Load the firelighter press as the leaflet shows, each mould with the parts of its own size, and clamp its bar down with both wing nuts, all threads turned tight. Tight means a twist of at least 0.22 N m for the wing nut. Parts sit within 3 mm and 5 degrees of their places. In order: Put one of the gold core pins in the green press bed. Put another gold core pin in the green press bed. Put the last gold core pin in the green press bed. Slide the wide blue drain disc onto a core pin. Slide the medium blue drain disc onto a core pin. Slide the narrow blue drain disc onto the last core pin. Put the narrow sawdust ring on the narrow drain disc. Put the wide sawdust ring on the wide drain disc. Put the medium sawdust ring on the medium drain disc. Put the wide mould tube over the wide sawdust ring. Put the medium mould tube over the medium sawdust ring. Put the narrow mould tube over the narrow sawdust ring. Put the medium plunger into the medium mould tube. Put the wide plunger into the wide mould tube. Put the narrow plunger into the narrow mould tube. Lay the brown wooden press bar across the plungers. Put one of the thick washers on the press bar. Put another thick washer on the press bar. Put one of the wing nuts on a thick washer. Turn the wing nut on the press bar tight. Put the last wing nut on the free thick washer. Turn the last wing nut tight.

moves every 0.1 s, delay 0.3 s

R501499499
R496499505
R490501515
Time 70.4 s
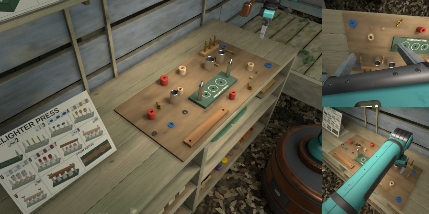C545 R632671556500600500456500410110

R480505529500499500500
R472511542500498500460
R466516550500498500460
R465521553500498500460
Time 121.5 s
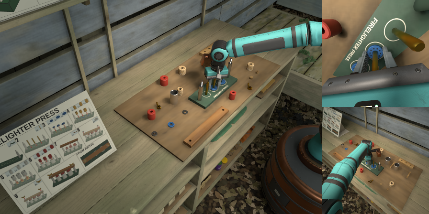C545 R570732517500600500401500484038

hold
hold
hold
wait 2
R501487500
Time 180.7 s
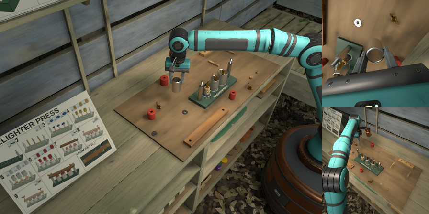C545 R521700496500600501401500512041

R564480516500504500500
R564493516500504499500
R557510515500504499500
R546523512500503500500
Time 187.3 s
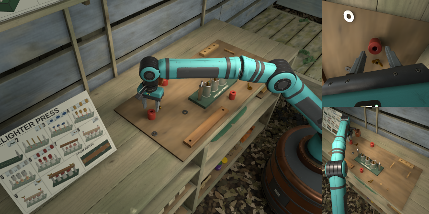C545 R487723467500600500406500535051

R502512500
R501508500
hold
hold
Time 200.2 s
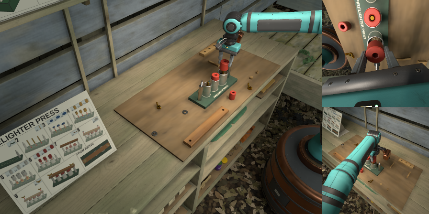C545 R583704531500600500419500558045

R500516500
R501516500
R501515500
R501510500
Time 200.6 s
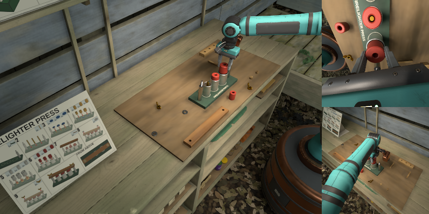C545 R583710531500600500419500558045

hold
hold
hold
R501499500500500500514
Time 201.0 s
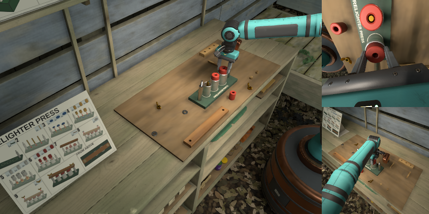C545 R583714531500600500419500558045

hold
hold
hold
hold
R501499499
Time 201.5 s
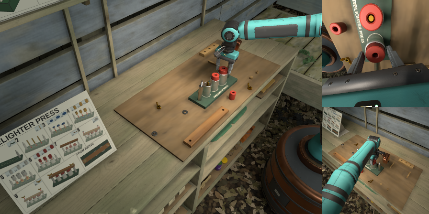C545 R583714531500600500419500558059

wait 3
R501487500
R501475499
R503461494
R506457485500501500486
R511475470500503500500
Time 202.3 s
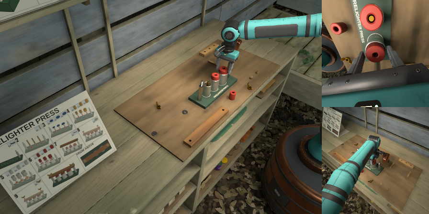C545 R583709531500600500419500558059

R516500456500505500500
R519524448500506500500
R519535448500507500500
R517539453500507500500
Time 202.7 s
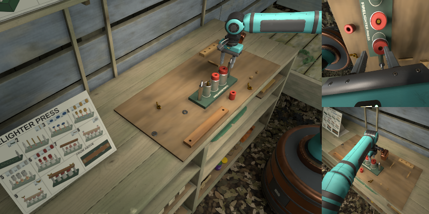C545 R586702523500600500420500560045

R515539460499506500500
R511533472499504500500
R508525483
R504514491500501500500
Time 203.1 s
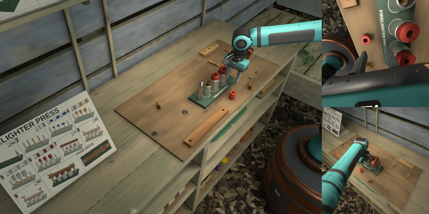C545 R591715506500600501425500567045

hold
hold
hold
hold
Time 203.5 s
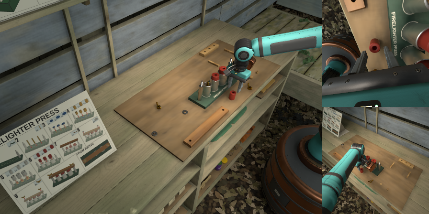C545 R593722502500600501427500568045

R501505500
R501512500
R501517500
R501517500
R501515500
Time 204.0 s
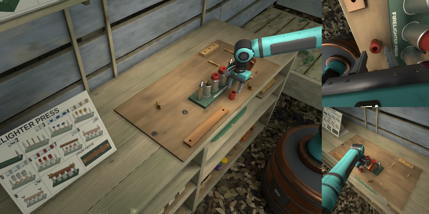C545 R593723501500600500427500568045

R501513500
R501509500
hold
hold
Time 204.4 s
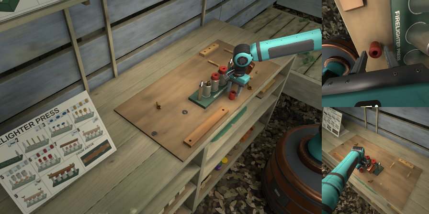C545 R593729501500600500427500568045

R501499500500500500477
hold
hold
hold
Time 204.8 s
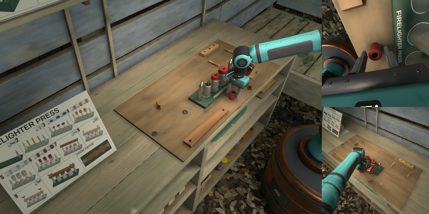C545 R593730502500600500427500568034

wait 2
R500487500
R498474500
R490458501
R480449502
R469446504
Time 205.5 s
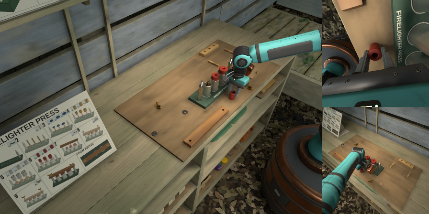C545 R593729502501600500427500568031

R461447506
R455450507
R451454507
R451461507
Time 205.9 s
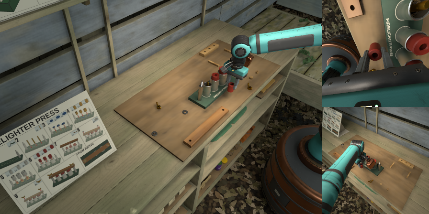C545 R585713502501600501427500568031

R453468506
R462479505
R473490504
R485496502
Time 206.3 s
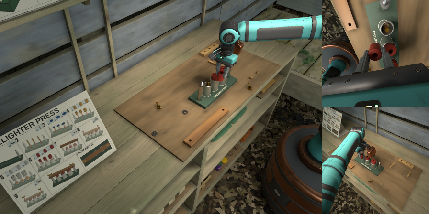C545 R569698505501600501427500568031

R494499501
R499498500500500501500
hold
hold
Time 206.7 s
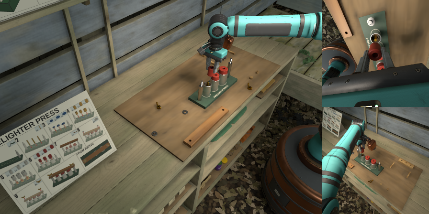C545 R560694506501600500427500568031

R500508499
R499517497
R499524497
R499525498
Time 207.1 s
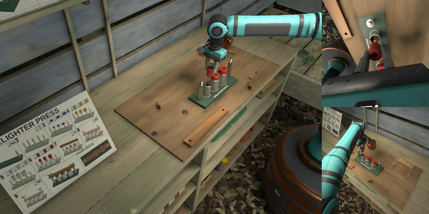C545 R560694506500600500427500568031

R500521499
R501516500
R501513500
R501513501
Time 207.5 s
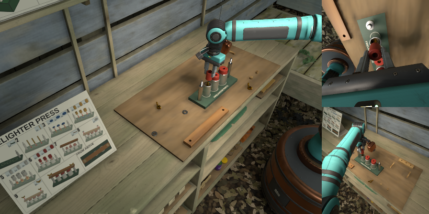C545 R559702505500600500427500568031

R500514501
R501515501
R501516500
R501515500
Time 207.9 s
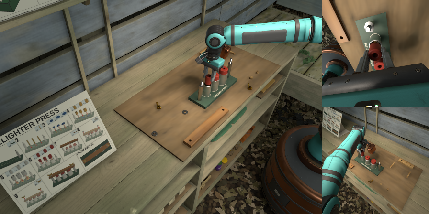C545 R559708505500600500427500568031

R501510500
hold
hold
hold
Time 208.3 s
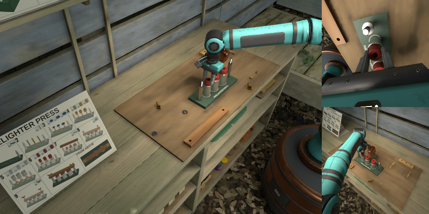C545 R559713505500600500427500568031

R501499500500500500514
hold
hold
hold
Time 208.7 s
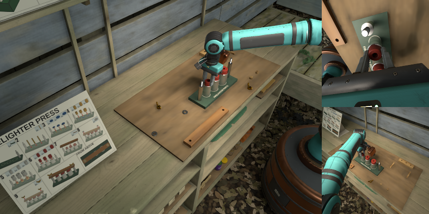C545 R559714505500600500427500568041

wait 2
R501489500
R501477500
R501461498
R501451494
R499457477
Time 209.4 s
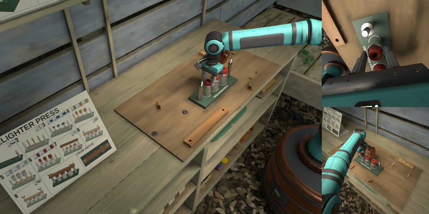C545 R559713505500600500427500568045

R498471459500500500511
R496488445
R496499439
R496506438
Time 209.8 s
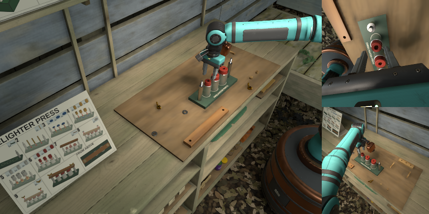C545 R558699501500600501427500568045

R496510438
R496513438
R496515440
R496515444
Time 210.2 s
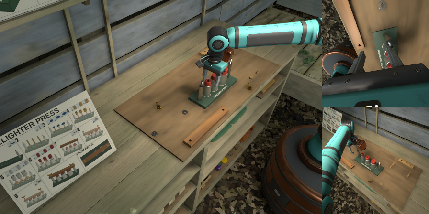C545 R557699481500600501427499568056

R497514451
R498512463
R499509474
R500504486
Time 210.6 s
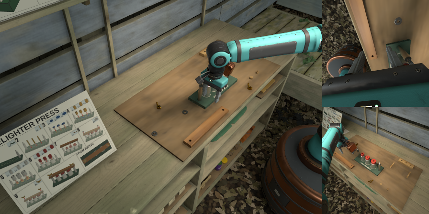C545 R554704459500600501427499568056

hold
hold
hold
R501510500
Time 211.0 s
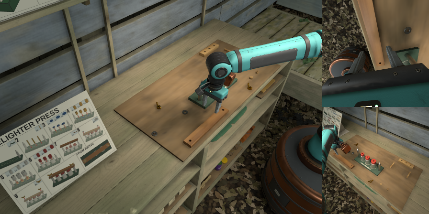C545 R554707452500600501427500568056

R501521500
R501533500500501500500
R501538500
R502541500
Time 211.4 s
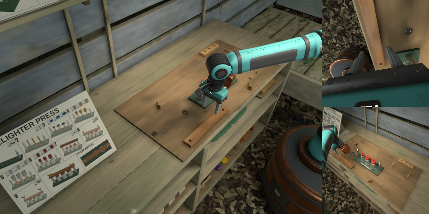C545 R554712452500600501427500568056

R502541500
R502538500
R502535500
R501528500
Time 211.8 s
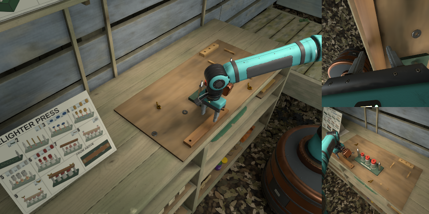C545 R554724452500600501427500569056

R501521500
R501512500
hold
hold
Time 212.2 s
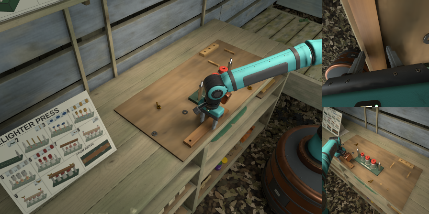C545 R554735452500600501427500569056

R501498501500500500477
hold
hold
hold
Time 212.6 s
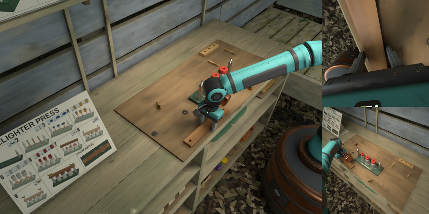C545 R554736452500600501427500569052

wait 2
R501488501
R502475504
R504460513
R508451524
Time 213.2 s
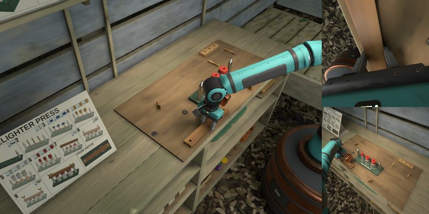C545 R554736452501600501427500569043

R510449536
R512452544
R514456550
R515460553
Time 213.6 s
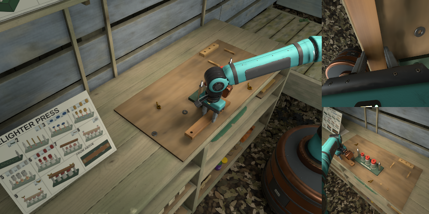C545 R556722458500600501427500569043

R516464556500500500500
R516466558
R516470560
R517473561
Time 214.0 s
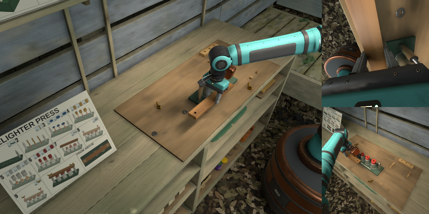C545 R560708476500600500427500569043

R517477562
R517481562
R517487559
R515492554
